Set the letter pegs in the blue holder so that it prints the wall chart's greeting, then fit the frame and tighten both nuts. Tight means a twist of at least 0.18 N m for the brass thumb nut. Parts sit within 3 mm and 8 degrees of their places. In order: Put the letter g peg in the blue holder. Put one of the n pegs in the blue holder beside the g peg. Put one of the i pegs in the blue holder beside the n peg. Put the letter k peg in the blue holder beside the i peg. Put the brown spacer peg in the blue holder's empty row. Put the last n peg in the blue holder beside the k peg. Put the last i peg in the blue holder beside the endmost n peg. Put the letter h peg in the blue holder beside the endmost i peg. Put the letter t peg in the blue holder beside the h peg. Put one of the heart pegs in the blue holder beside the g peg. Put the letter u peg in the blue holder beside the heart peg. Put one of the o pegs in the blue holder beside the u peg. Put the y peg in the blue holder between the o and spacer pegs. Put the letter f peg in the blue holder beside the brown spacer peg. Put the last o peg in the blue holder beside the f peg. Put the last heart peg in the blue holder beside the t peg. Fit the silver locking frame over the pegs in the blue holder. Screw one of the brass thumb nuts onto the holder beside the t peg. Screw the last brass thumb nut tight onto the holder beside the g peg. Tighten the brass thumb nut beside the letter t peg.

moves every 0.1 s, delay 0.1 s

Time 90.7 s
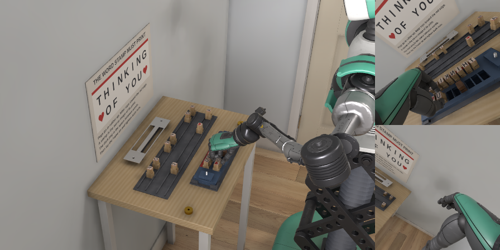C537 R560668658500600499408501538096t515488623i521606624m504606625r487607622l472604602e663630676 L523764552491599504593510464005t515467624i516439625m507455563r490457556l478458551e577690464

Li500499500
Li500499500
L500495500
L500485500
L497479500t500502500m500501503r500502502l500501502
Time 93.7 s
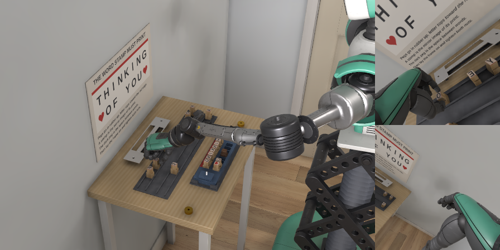C537 R560668658501600499408501538096t515488623i521606624m504606625r487607622l472604602e663630676 L472765554484599506591517463010t515471624i515435625m507457574r490460566l479461560e555688485

hold
Li500503500
hold
Lt501487496i502513496m500500498r500500498l500499498
Lt502476491i504524490m500500497r500500497l501500497
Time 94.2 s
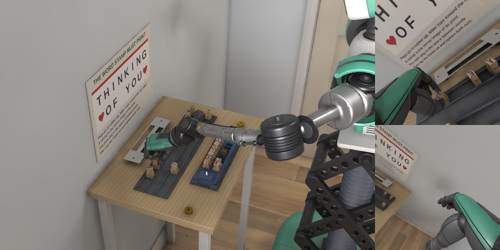C537 R560668658501600499408501538096t515488623i521606624m504606625r487607622l472604602e663630676 L472765554484599506591517463005t515468624i516438625m507457574r490460566l479461560e555688485

L500492500t503472488i505527487m500500497l501500497
L500479500t503474489i505525489m500500497r500500497l501500497
L507469501499500500500t503476490i504523490m500500497r500500497
L521466502497500498500t503478491i504521491m500500497l500500498
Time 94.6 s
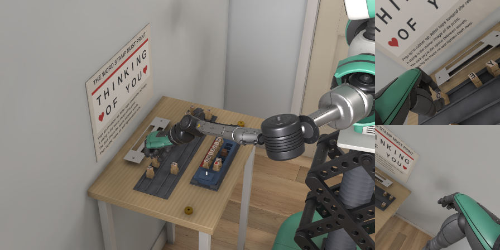C537 R560668658501600499408501538096t515488623i521606624m504606625r487607622l472604602e663630676 L472760554484598506591517463002t515465623i516441624m507457571r490460562l479461556e557686483

L536474503494500497500t502480492i503519492m500500497r500500497l500500498
L548486504493500497500t503483494i500517493m500500497l500500498e513493485
L555496505493500497500t504485495i500516494m500500497r500499497l500499498
L558500505493500496500t504486496i501514495m500500497l500499498
